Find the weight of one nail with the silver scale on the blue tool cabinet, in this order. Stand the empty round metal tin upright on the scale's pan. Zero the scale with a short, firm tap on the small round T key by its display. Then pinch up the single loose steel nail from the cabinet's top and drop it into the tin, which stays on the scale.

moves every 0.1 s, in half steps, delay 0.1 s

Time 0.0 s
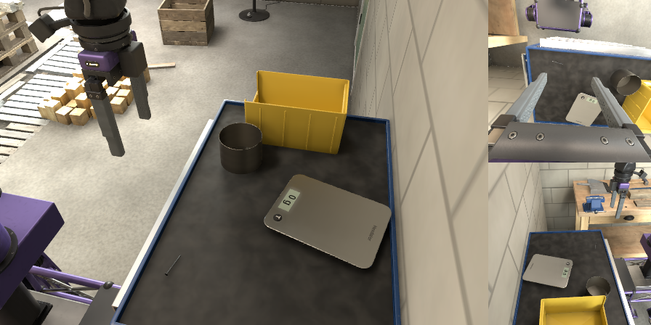C542 R455591363500600500525500597080e368540364

hold
R503504506
R510508515500500498500
R521518533499500494500
R534530554497500490460
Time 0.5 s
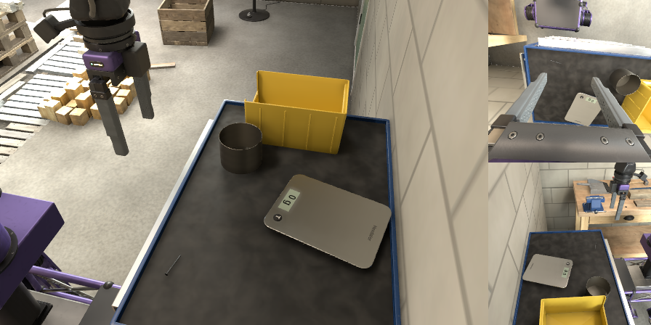C542 R457592365501600500525500597080e368540364

R542540569496500488500
R549544576496500488500
R550544578498500488500
R550544580498500486500
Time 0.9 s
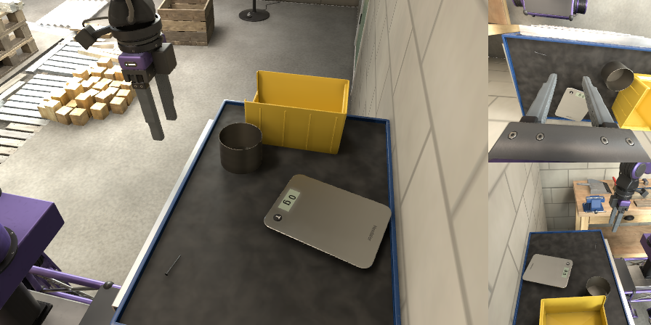C542 R466600380509600497525501597040e372540366

R550544578496500486500
R550546580496500486500
R551550575498500486500
R550554569498500486500
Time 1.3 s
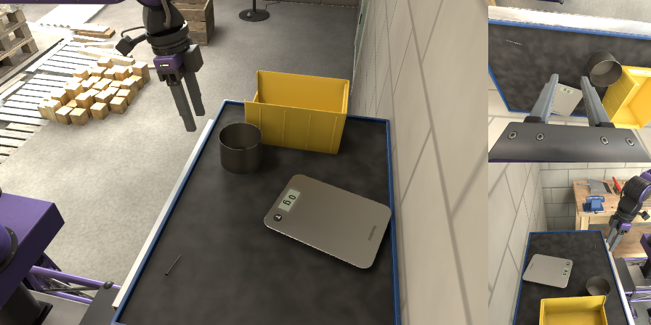C542 R476610397518598495525501597040e380542370

R549562558498500486500
R545566546498500488500
R532558528499500490500
R520542511
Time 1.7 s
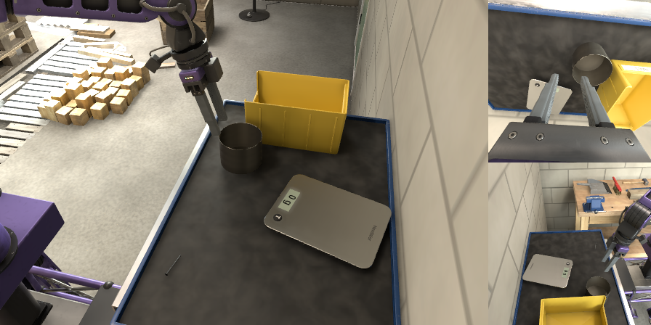C542 R486623409527596493525500597040e389546376

R508522501499500496500
hold
hold
hold
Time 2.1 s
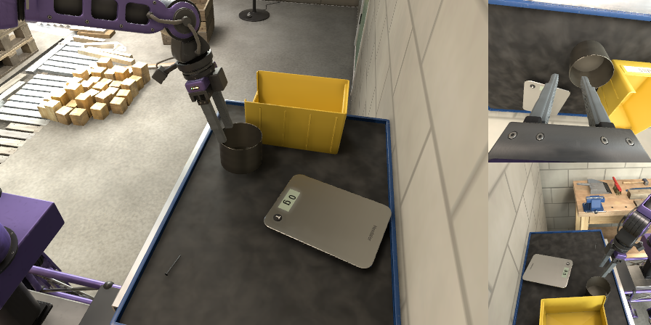C542 R487628410529595493525500597040e392547377

hold
R504510499
R508524499
R514540496
R515548494498498500500
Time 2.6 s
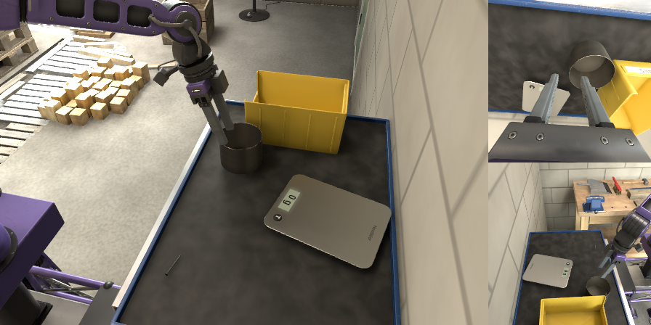C542 R488630409529595493525500597040e393547378

R516550496
R514548498
R512538496
R510528497
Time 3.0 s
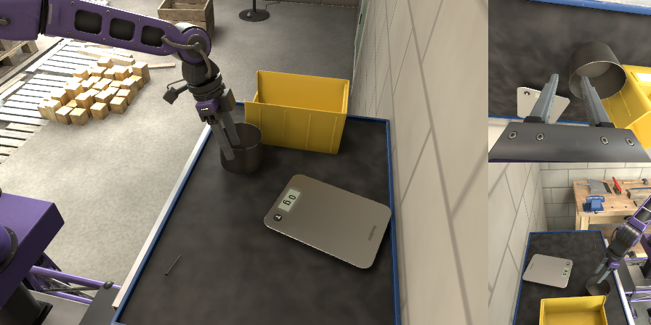C542 R491640409529595492524501597040e397550379

R504514499
hold
hold
R500500500500500500460
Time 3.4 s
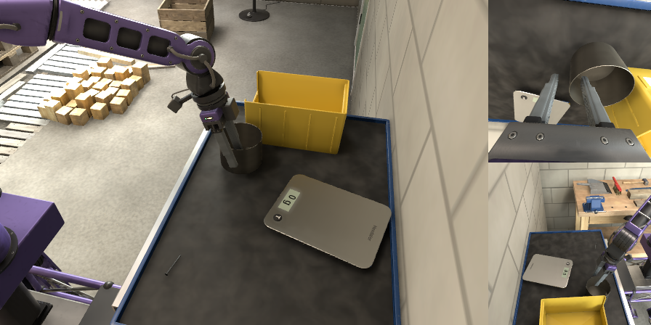C542 R492644408529595492524501597040e399551380

hold
hold
hold
hold
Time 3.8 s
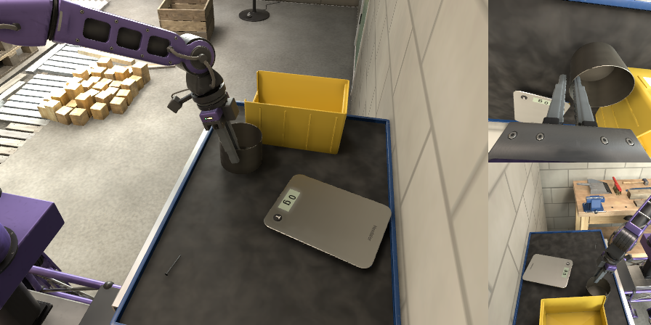C542 R493644408529595492524501597006e399551380

hold
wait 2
R500488500
R502474498
R511454490
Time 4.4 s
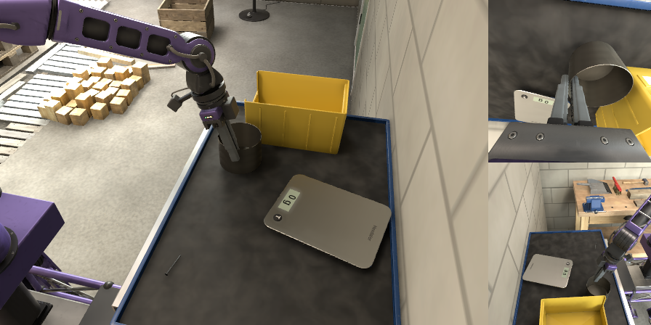C542 R493643408529595492524501597005e399551379

R523446476
R546458453
R565478430
R573494421
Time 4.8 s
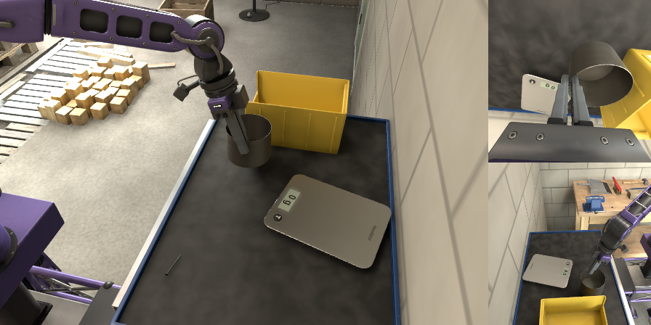C542 R500634401529595492524501597005e400551377

R575496420
R576498422
R575498420
R573496421
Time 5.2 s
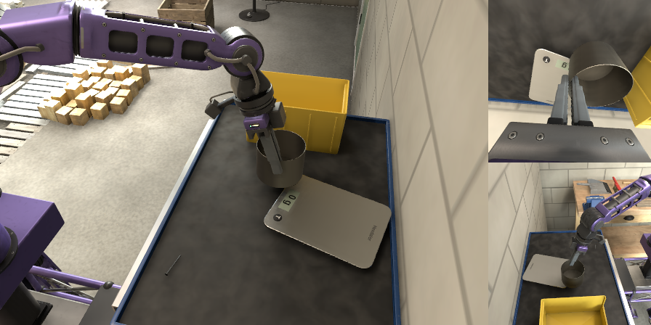C542 R516633384528596492524501597005e411558373

R573496421
R574498423500500498500
R572500423
R563510434
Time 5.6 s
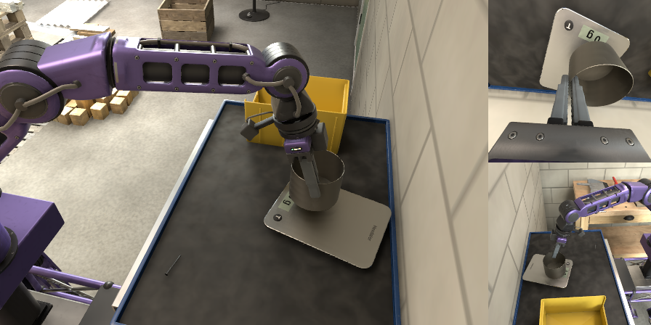C542 R532632368529595492524501597005e424569367

R549520450
R529524474
R510522488
R502514498
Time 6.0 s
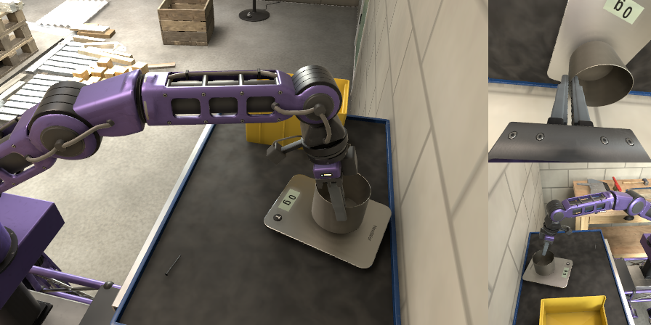C542 R541637359529595492524500597005e434583363

hold
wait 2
R500500500
R502504500
R502506500
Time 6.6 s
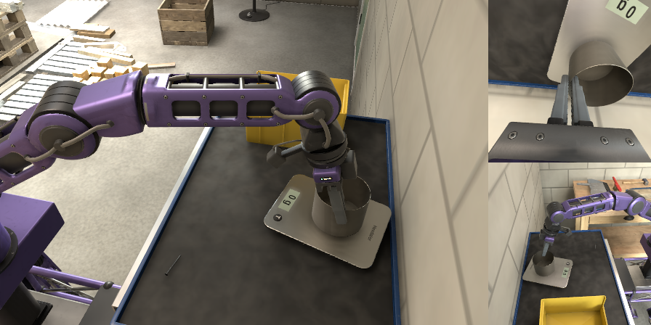C542 R541638359529595492524501597005e434583363

R500508500
R498506500
R500506500
R500506500
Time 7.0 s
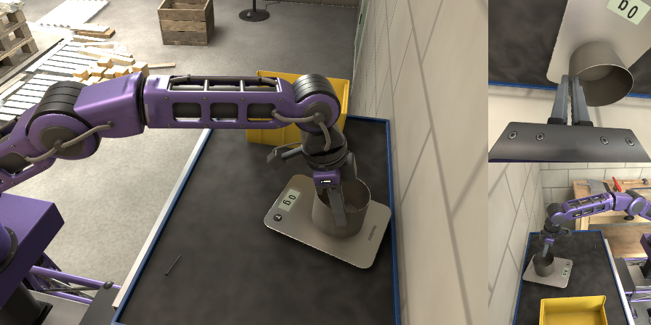C542 R541639358529595492524501597005e434583363

R500508500
R500510500
R500500500
hold
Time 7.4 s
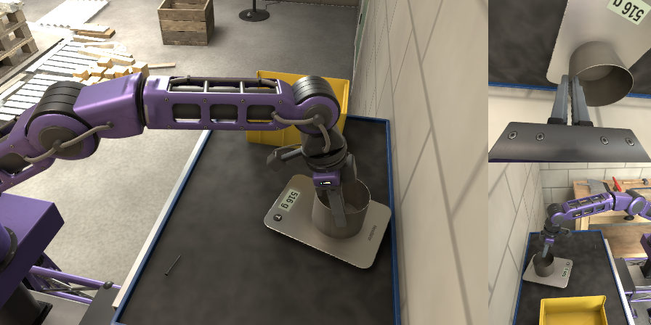C542 R541640358530595493524500597005e434583362

hold
hold
hold
hold
